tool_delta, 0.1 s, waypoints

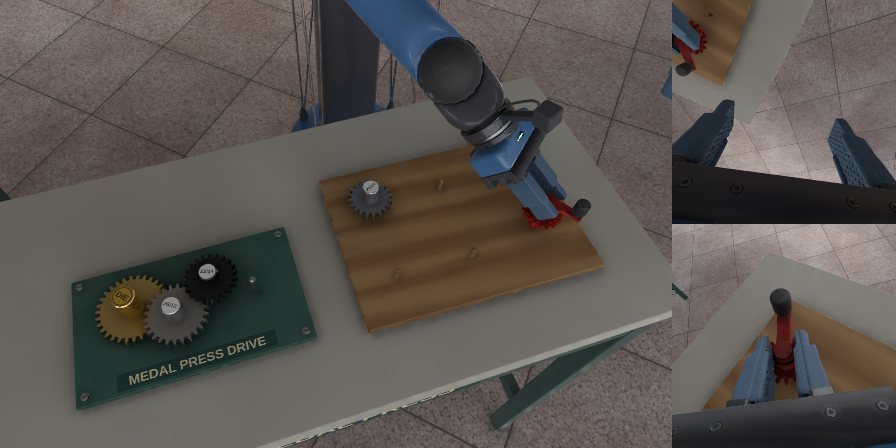R 278 566 387, 65 63 -42, -54 0 -84, 23. L 432 422 471, 4 99 -14, 83 5 56, 94. Camera 637, -1 85 53, 100 1 0

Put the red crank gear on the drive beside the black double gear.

R516511474500500500477 L500500499500500501500
